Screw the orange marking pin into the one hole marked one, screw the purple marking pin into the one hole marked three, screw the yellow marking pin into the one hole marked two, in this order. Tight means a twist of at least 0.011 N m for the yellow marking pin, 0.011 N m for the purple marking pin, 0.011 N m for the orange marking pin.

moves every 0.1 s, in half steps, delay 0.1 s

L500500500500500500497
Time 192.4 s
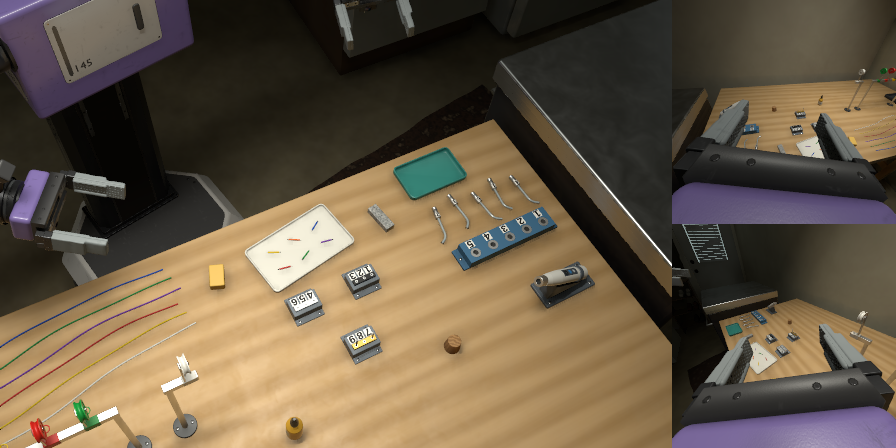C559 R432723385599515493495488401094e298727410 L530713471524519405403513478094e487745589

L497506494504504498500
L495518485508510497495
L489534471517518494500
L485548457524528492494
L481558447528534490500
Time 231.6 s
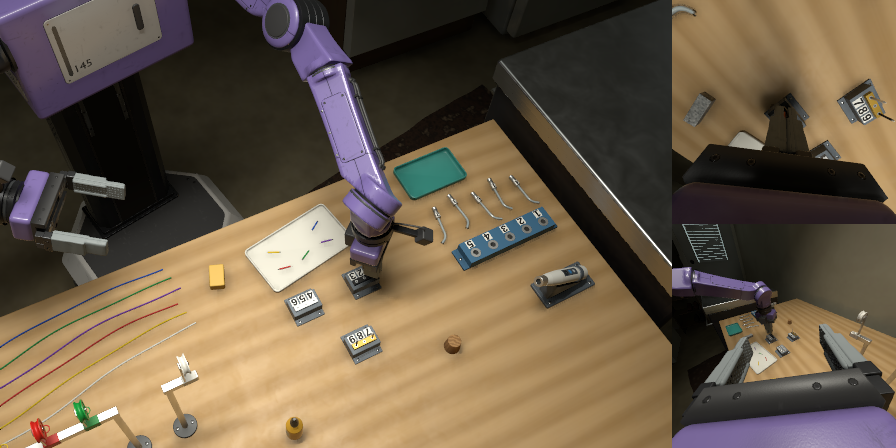C559 R432723384599515493495488401094e298727410 L532788400509599495453500412002e495711477

L499500501500646500500
L499500501500652500500
L499500501500652500500
L499500501500638500500
L499500501500560500500e497506500
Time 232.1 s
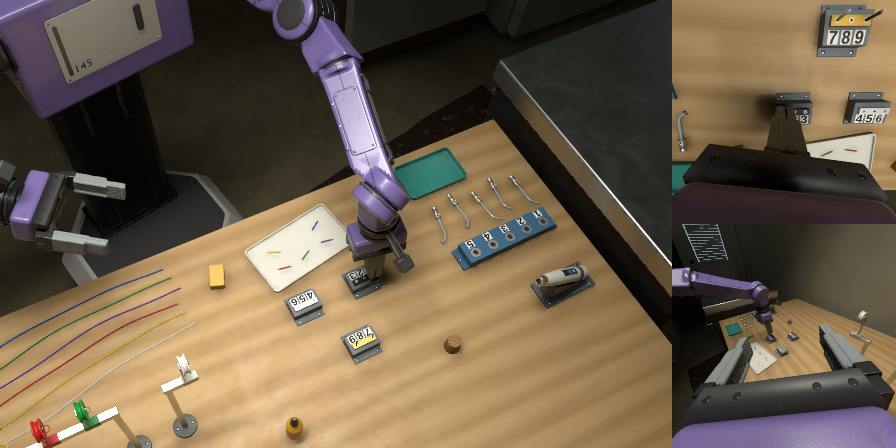C559 R432723384599515493495488401094e298727410 L532788400502599490402500480002e498712480

L500500503500472500510
L501500501500400500507
L501498501500366500500
L500498500500354500500
L500500500500350500500
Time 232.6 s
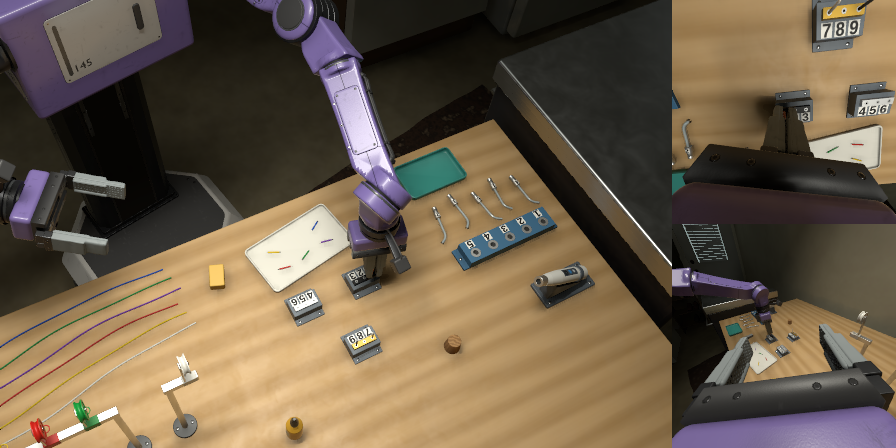C559 R432723385599515493495488401094e298727410 L533788400503599490405500470007e498711480

L500500500500348500500
L500498500499362499500
L500500500500440500500e481500488
L499500501501530499493
L501500501500600500500
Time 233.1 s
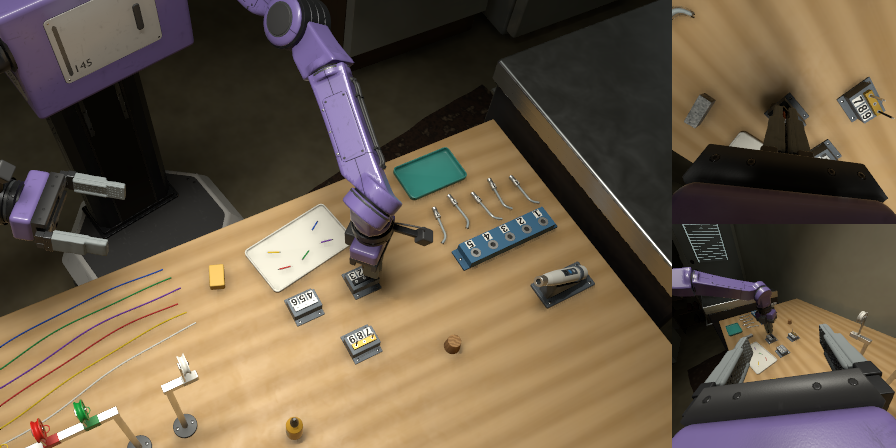C559 R432723384599515493495488401094e298727410 L532788400510599496465500406007e494711477

L501498501500634500500
L500498500500646500500
L500498500500650500500
L500498500500652500500
L499498501499636499500
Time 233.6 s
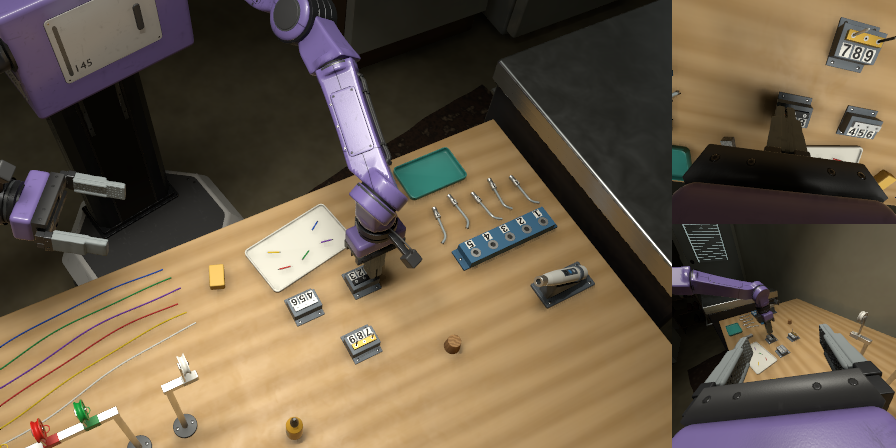C559 R432723384599515493495488401094e298727410 L532788400504599491408500461002e498711479

L500498500499560499500
L500498500499472499510
L500498500500400500507
L501498501500366500500
L500500500500354500500
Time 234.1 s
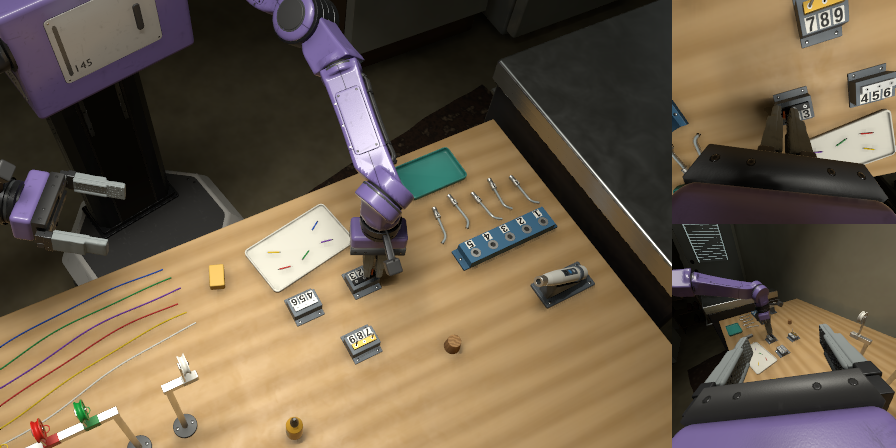C559 R432723385599515493495488401094e298727410 L532788400501599490401500489007e498712480

L500502500500350500500e477492484
L500502503500348500500
L500500500499364499500
L501500501499440499500
L500500500500530500493
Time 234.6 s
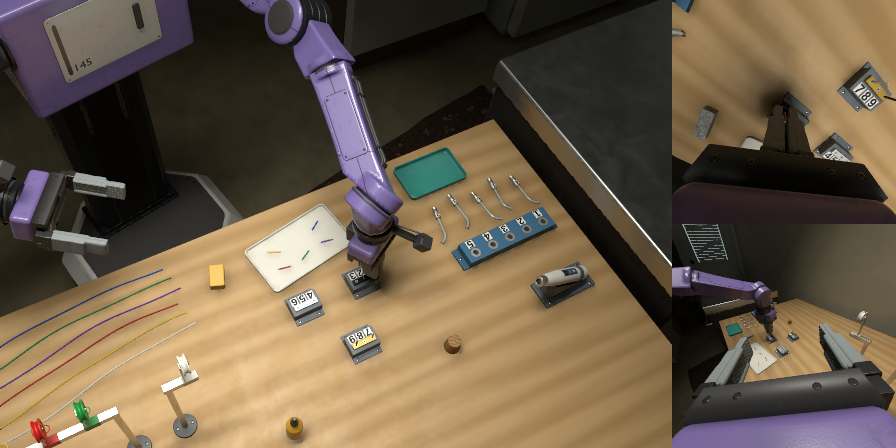C559 R432723384599515493495488401094e298727410 L533788400509599495456500410007e495711477

L500500500500600500500
L500498500500634500500
L500498500500646500500
L500498500500650500500
L499498501500652500500
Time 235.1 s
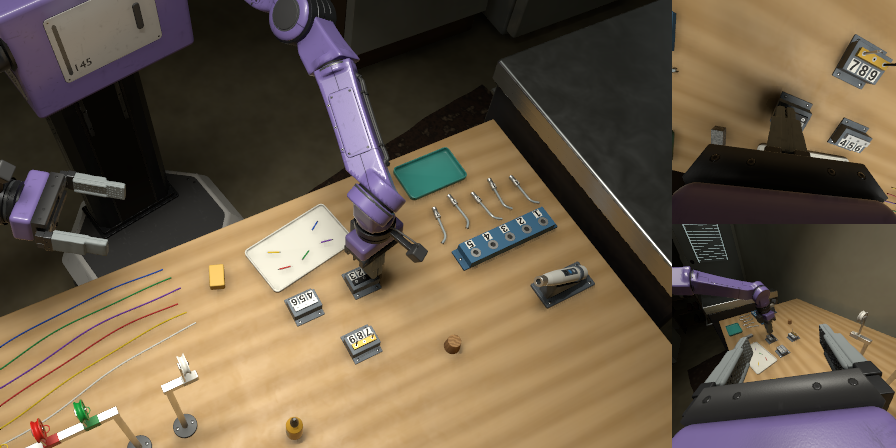C559 R432723384599515493495488401094e298727410 L532788400506599491418500443001e497710479

L499498501499636499500
L499498501499560499500
L500498500500472500510
L500498500500402500507e493480496
L501500501500366500500
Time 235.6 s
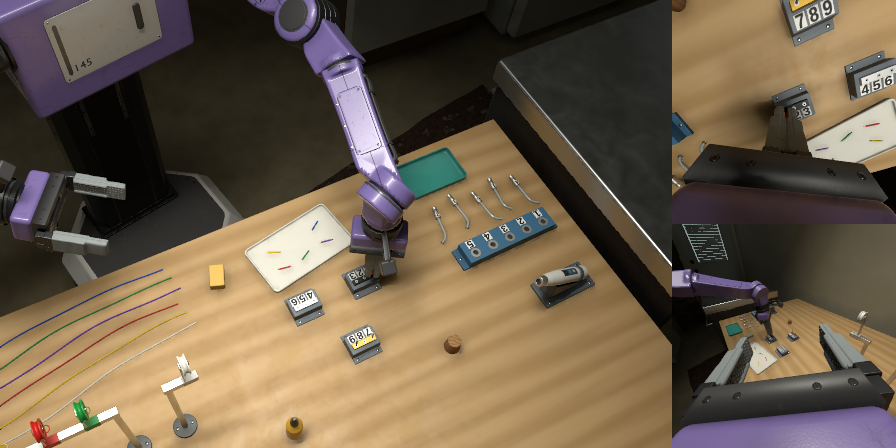C559 R432723384599515493495488401094e298727410 L532788400499599489400500504012e499713480

L501500501500354500500
L501500501500348500500
L501500501500348500500
L500500500500362500500
L499500501500436500500
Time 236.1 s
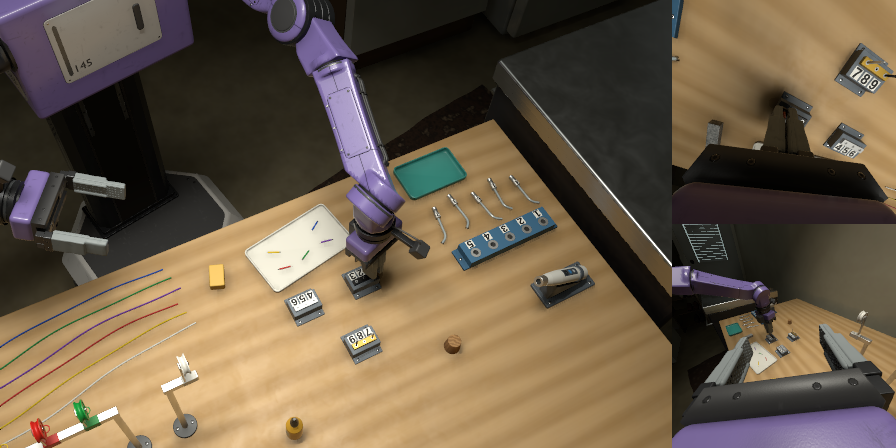C559 R432723384599515493495488401094e298727410 L533788400508599494439500421007e496710478

L500500500501522499493
L500500500501592499500
L500500500500624500500
L500500500500636500500
L499500501500640500500
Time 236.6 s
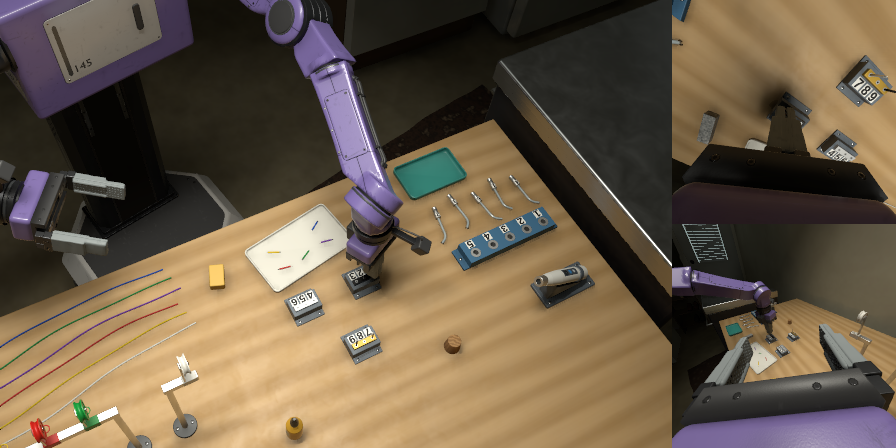C559 R432723384599515493495488401094e298727410 L532788400508599493434500424002e496711478

L499500501500642500500
L499500501500634500500
L499500501500598500500
L499500501500558500500
hold
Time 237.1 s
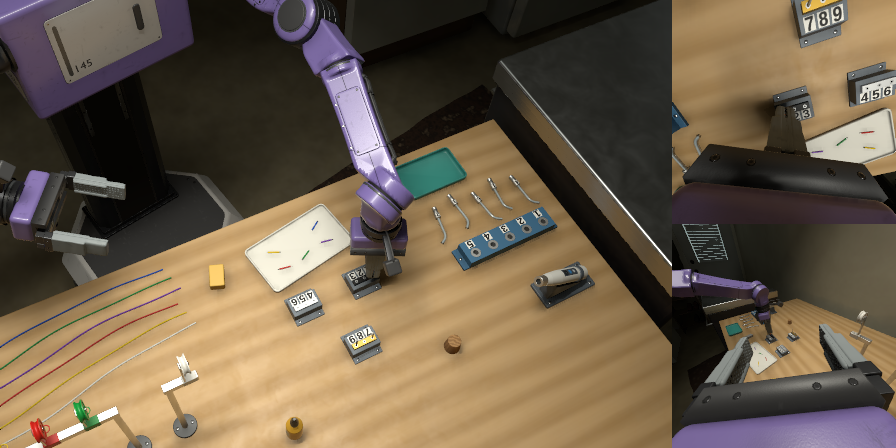C559 R432723384599515493495488401094e298727410 L532788400499599490400500505002e498713480

hold
L499500501500502500500
hold
hold
hold
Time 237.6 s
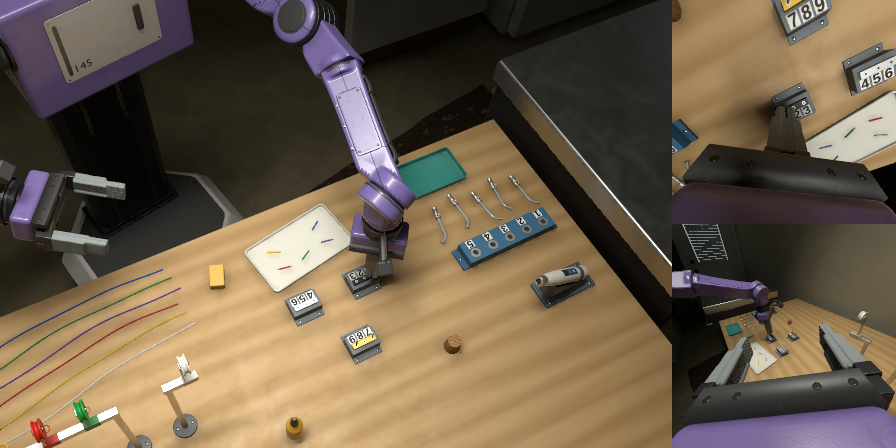C559 R432723384599515493495488401094e298727410 L532788400499599490401500516002e498714480

L501500501500458500510e497486500
L501500501500414500507
L501498501500380500500
L500498500500366500500
L501498501500360500500
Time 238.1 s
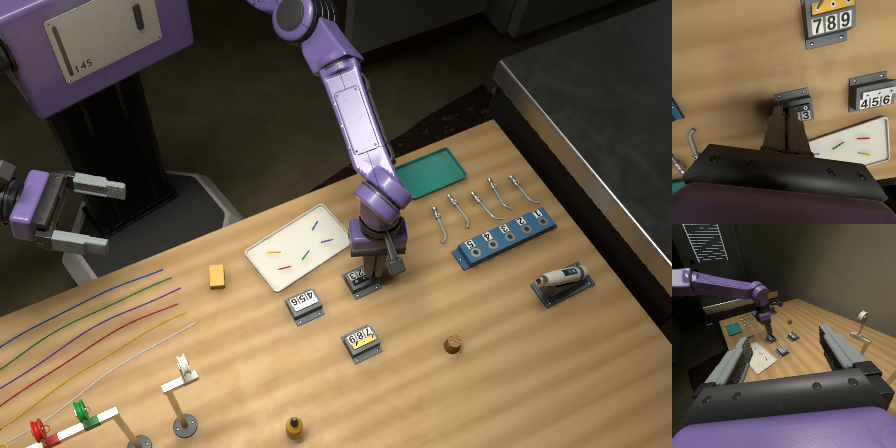C559 R432723385599515493495488401094e298727410 L532788400502599490402500481007e498711480

L501500501500360500500
L501498501500358500500
L500500500500374500500
L500500500500448500500
L500500500500534500493
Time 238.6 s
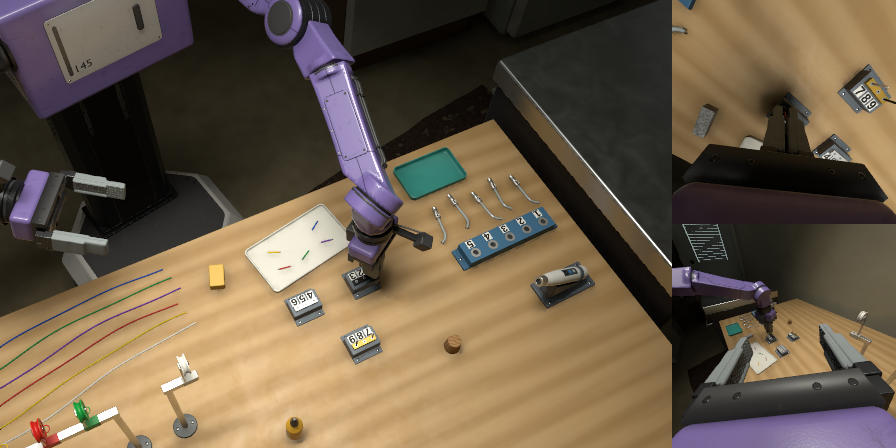C559 R432723384599515493495488401094e298727410 L533788400509599496457500410007e495711477

L499500501500602500500
L499500501500634500500
L499500501500646500500e518494519
L499500501500650500500
L499500501500652500500
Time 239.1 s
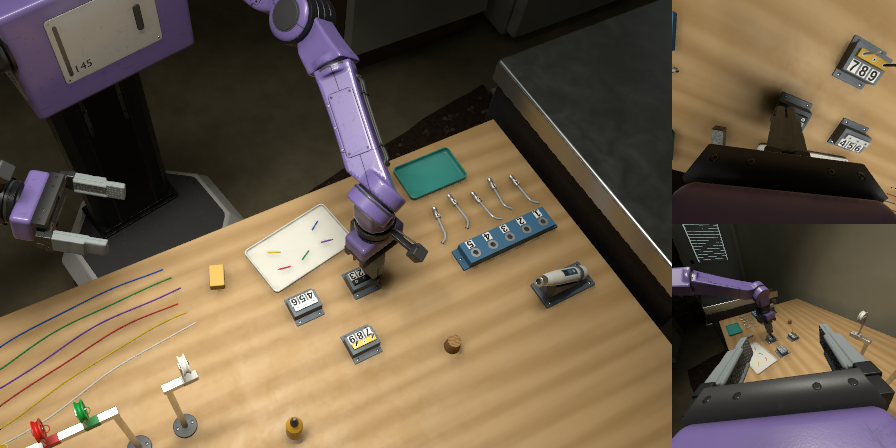C559 R432723384599515493495488401094e298727410 L532788400506599492418500442001e497711479

L499500501500638500500
L499500501500560500500
L500500500500472500510
L501500501500400500507
L501498501500366500500
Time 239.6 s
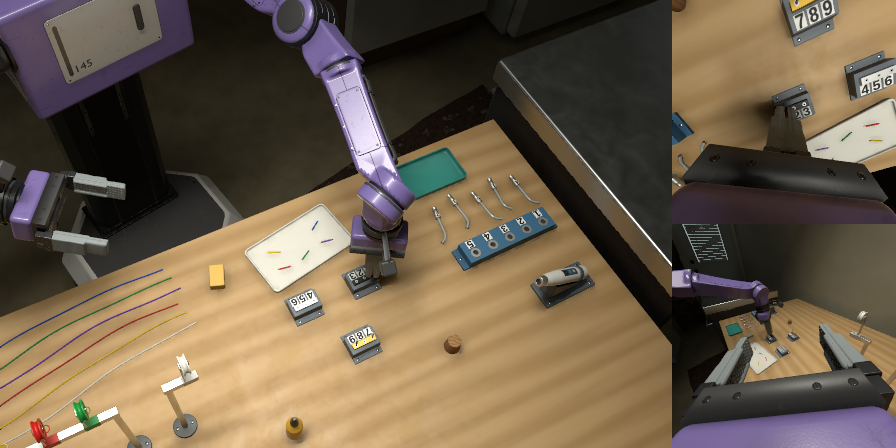C559 R432723384599515493495488401094e298727410 L532788400500599490400500504012e498713480

L500498500500354500500
L500498500499350499500e480486484
L500500503500348500500
L500500500499364499500
L500500500500440500500
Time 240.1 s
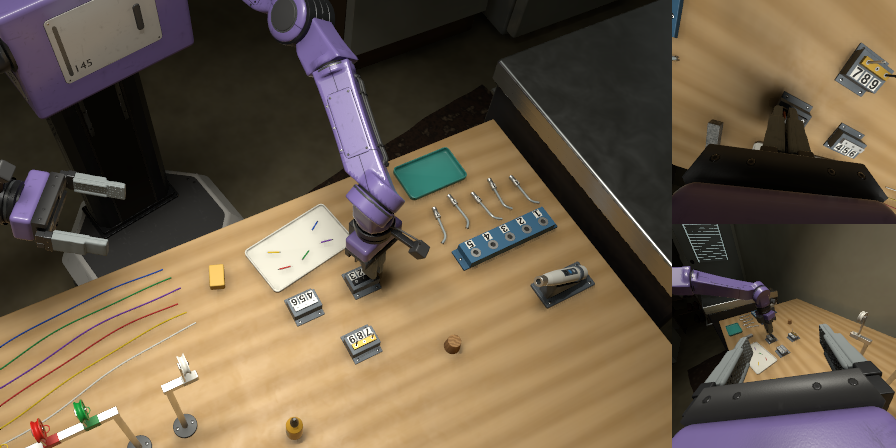C559 R432723384599515493495488401094e298727410 L533788400509599495447500415007e495711477

L500500500500530500493
L500500500500600500500
L500498500500634500500
L500498500500646500500
L500498500500650500500
